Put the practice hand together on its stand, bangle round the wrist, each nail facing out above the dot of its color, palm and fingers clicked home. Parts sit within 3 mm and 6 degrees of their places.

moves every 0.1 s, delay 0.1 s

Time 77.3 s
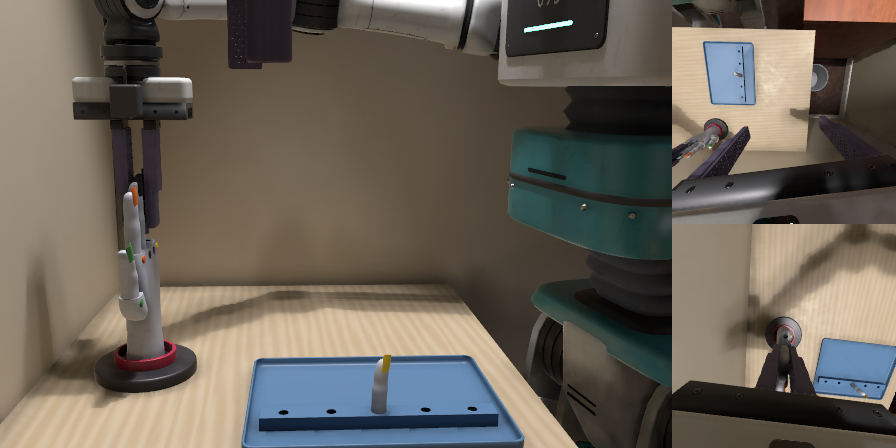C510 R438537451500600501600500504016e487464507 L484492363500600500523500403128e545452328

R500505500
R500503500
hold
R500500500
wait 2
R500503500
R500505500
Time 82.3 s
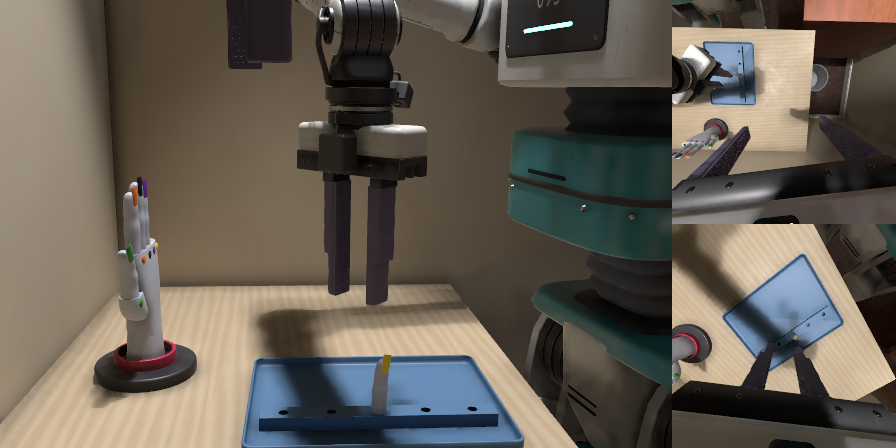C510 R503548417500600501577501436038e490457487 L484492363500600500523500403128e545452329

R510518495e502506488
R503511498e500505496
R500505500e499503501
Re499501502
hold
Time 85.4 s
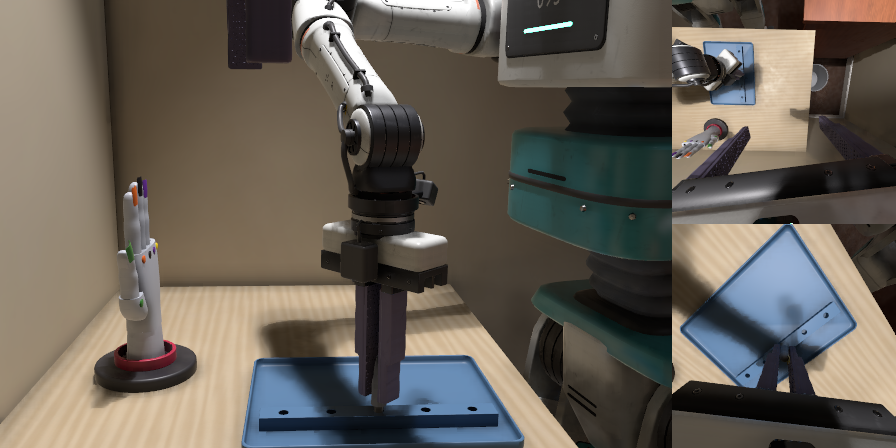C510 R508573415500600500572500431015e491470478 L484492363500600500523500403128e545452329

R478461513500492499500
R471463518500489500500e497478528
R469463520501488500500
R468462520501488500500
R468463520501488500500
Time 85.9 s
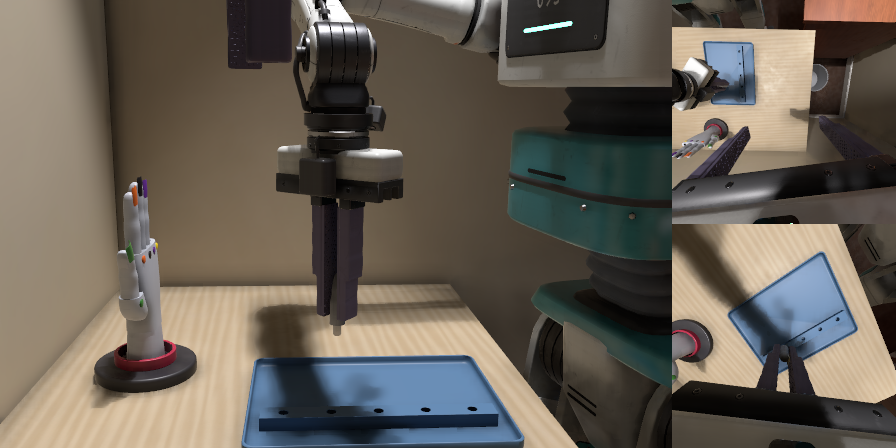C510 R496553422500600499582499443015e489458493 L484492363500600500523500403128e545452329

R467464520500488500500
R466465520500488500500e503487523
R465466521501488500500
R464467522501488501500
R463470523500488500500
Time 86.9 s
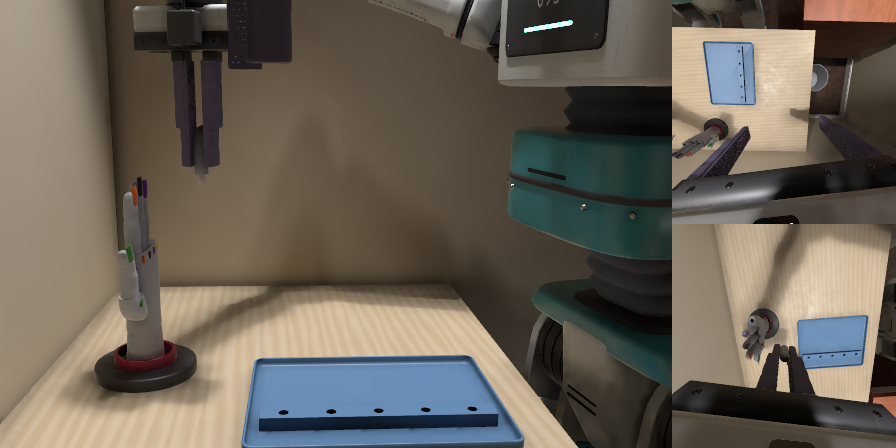C510 R455517447501600499599499486015e491450514 L484492363500600500523500403128e545452328

R460510523500488501500e496512497
R471526517500491501500e495515498
R484535510501495501500
R493530504
R498520501
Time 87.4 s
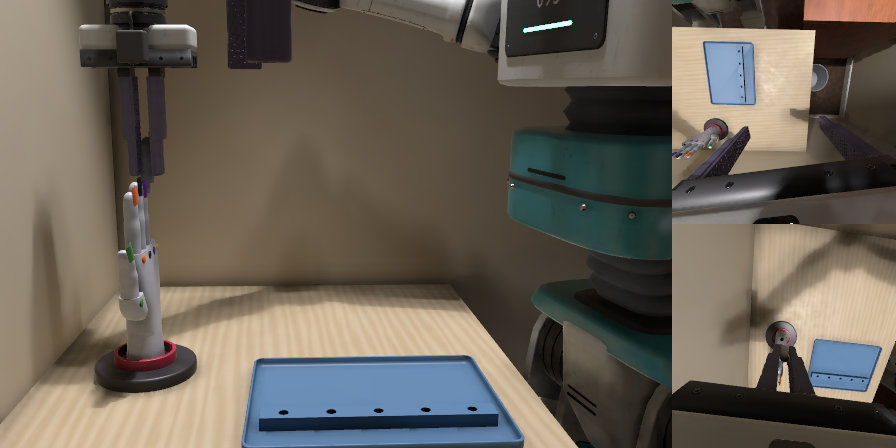C510 R438522457501600499600499504015e489457512 L484492363500600500523500403128e545452328

R500509500
hold
hold
R500500499
R500501499
R500505499
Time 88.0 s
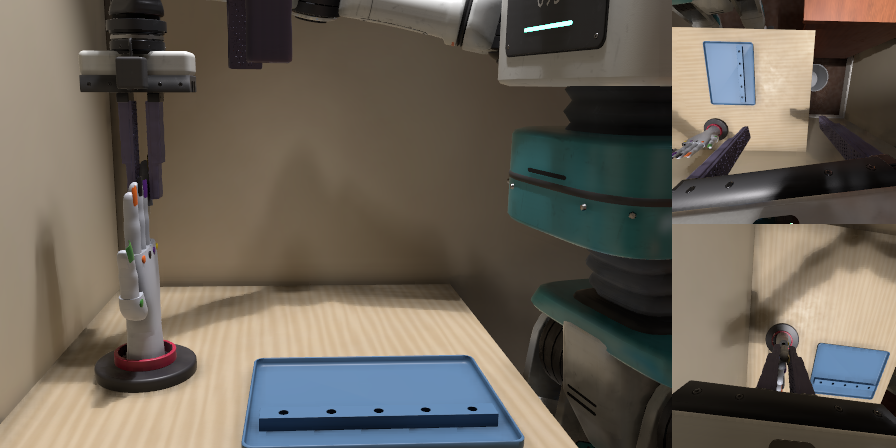C510 R437530458500600500600500505015e488459513 L484492363500600500523500403128e545452328

R500510498
R500514497499499500500
R500515497
R500511498
R500507499
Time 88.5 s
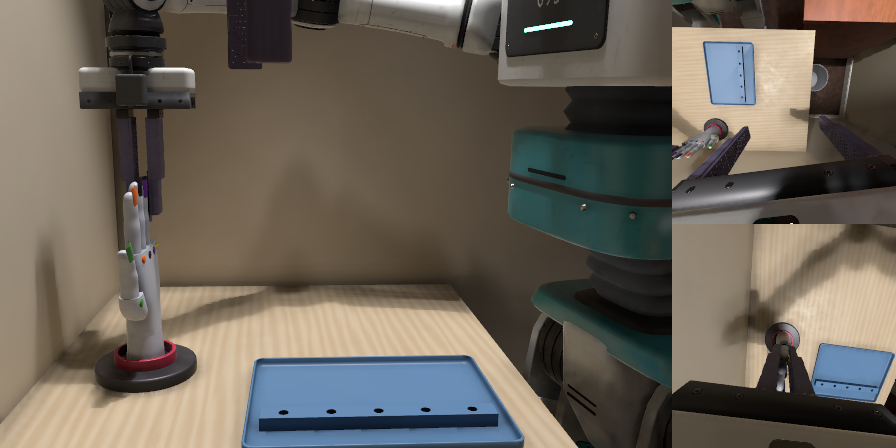C510 R437535457501600499600500506015e488462513 L484492363500600500523500403128e545452329

R500505500
R500505500
R500505500
R500505500
hold
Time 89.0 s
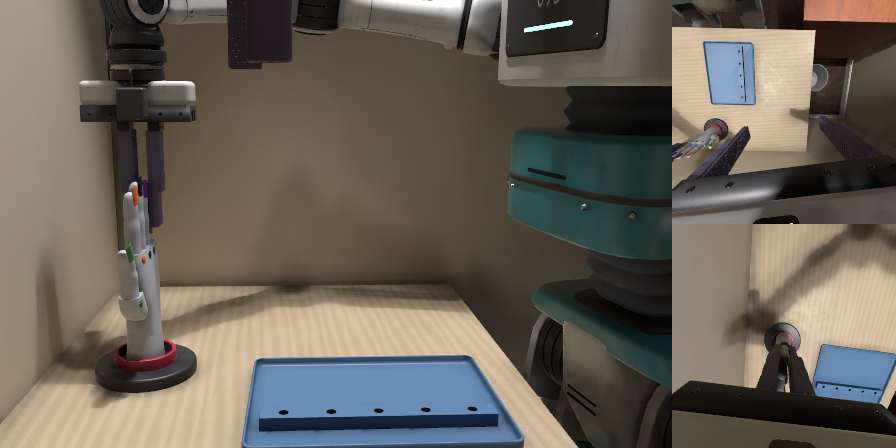C510 R437538457500600499600500506015e487464512 L484492363500600500523500403128e545452329

hold
hold
R500503500
R500506500
R500508499e500499498
R500509499e500499498
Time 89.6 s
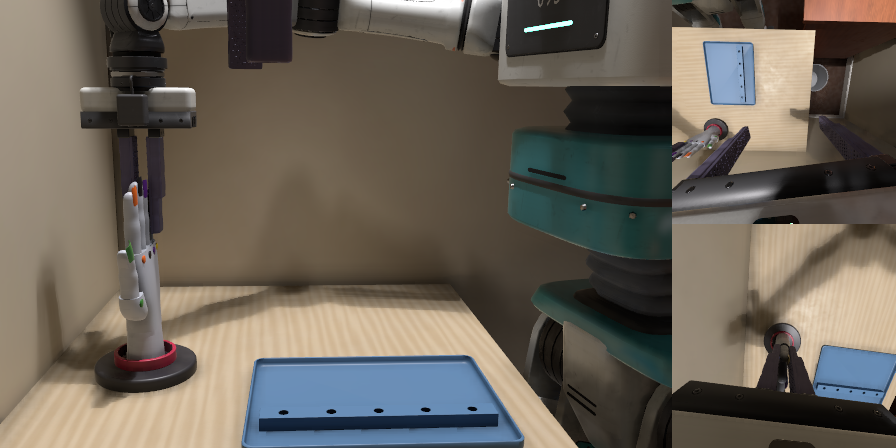C510 R437540457500600499600500506015e487465512 L484492363500600500523500403128e545452329

R500512500500499500500e499506500
R500514500e499508501
hold
hold
R500510499
R500505499
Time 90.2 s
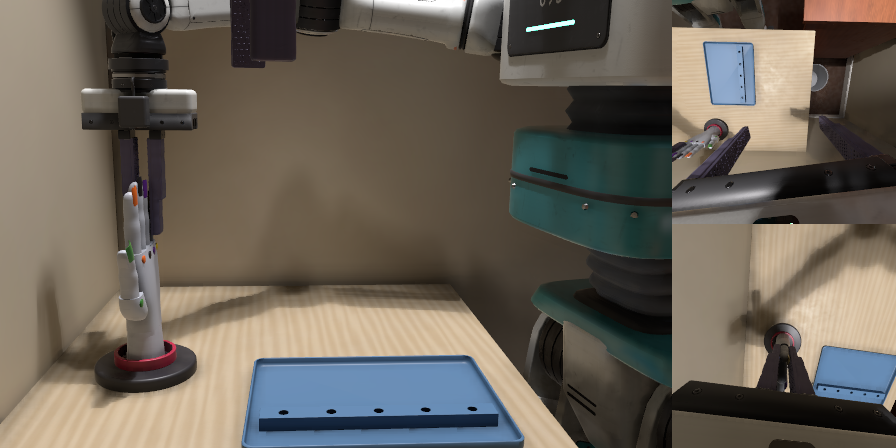C510 R437541457500600499600500506015e487464512 L485492363500600500523500403128e545452328

R500501499
R500498499
R500497499
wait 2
R500497499500500500521
hold
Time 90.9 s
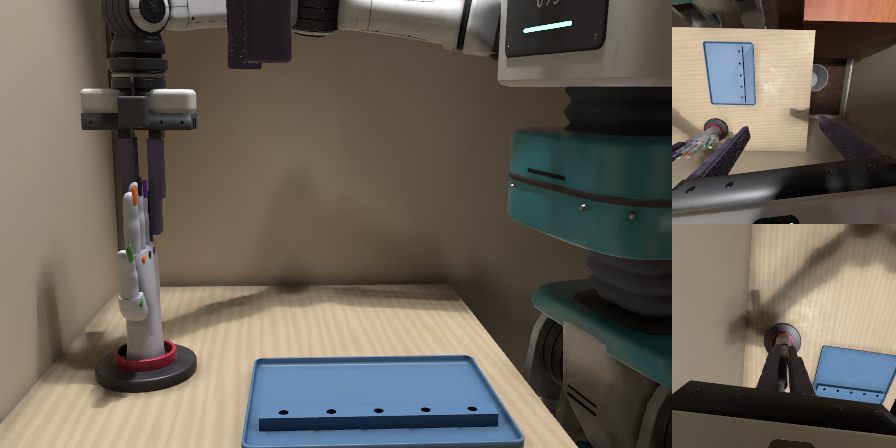C510 R437541457500600499600500506015e487464512 L484492363500600500523500403128e545452329

hold
hold
hold
hold
R500498501
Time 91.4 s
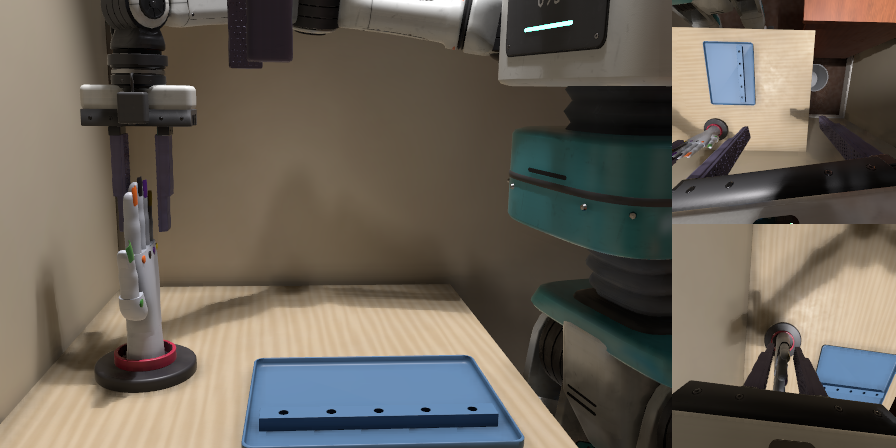C510 R437539456500600499600500506036e487464512 L484492363500600500523500403128e545452328

R500491501
R500479500
R500465500
R506457500e505477502
R516455499e507474506
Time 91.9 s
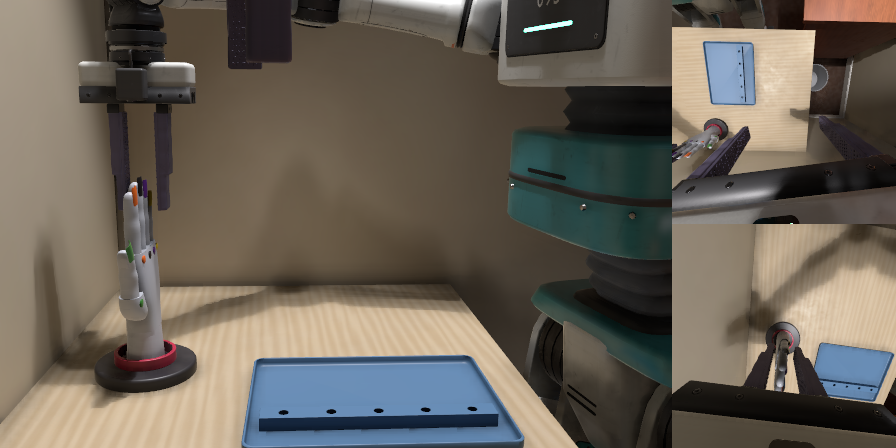C510 R437530456500600499600500506036e488460512 L484492363500600500523500403128e545452329

R529461498e508477513
R541472497e509481519
R547484496e509486520
R547496497e507492517
R539502497
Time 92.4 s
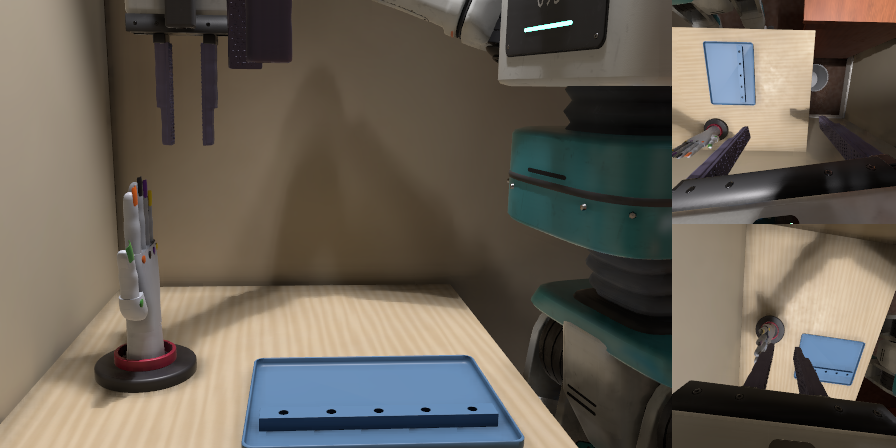C510 R455512455499600499600501506036e493448521 L484492363500600500523500403128e545452329

R526503498
R514503498
hold
hold
hold
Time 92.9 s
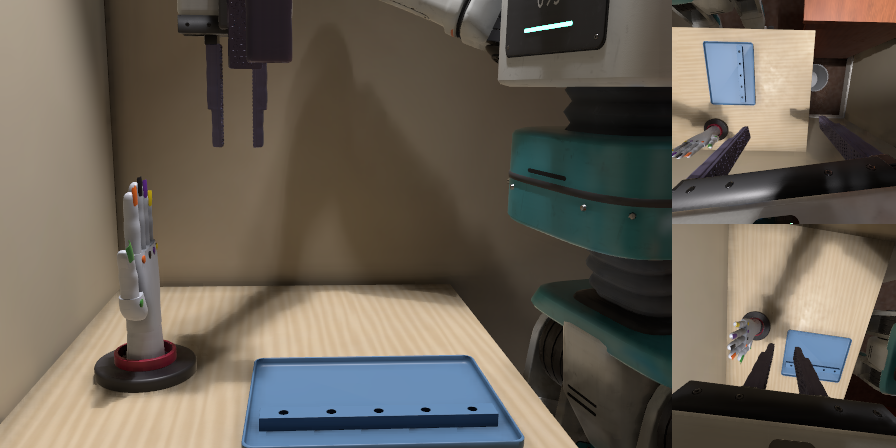C510 R467513454499600499600501506036e494447525 L484492363500600500523500403128e545452329

hold
hold
hold
hold
hold
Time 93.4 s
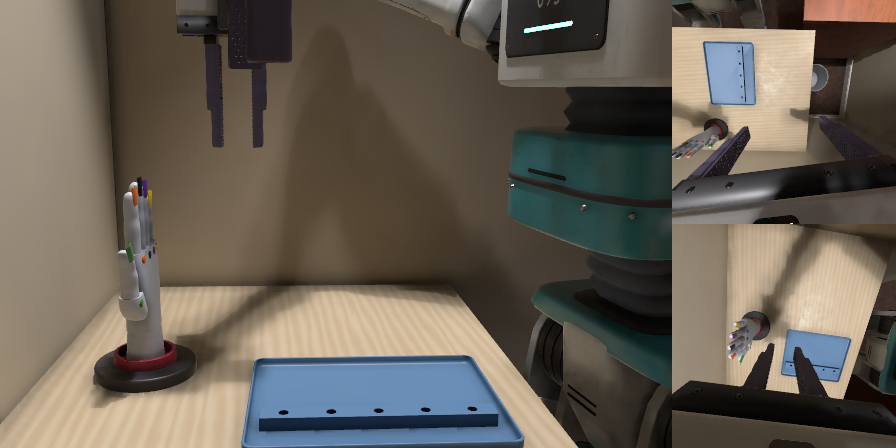C510 R467513454500600499600500506036e494447525 L484492363500600500523500403128e545452329

hold
hold
hold
hold
hold
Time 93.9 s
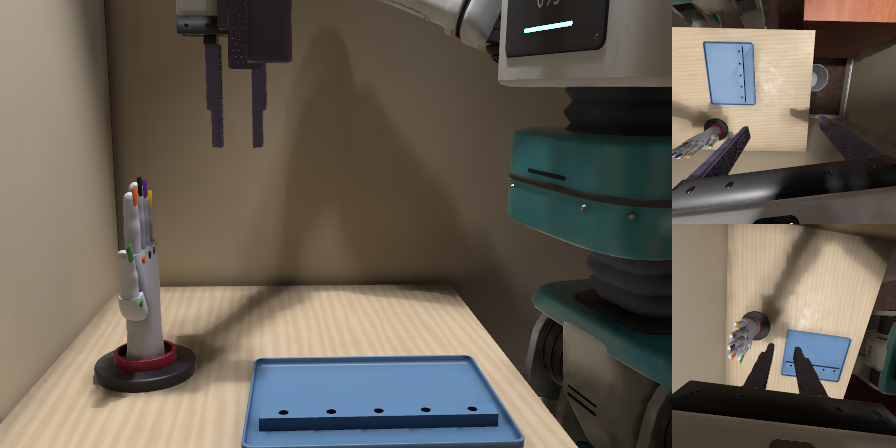C510 R467513454500600499600500506036e494447525 L484492363500600500523500403128e545452329

done
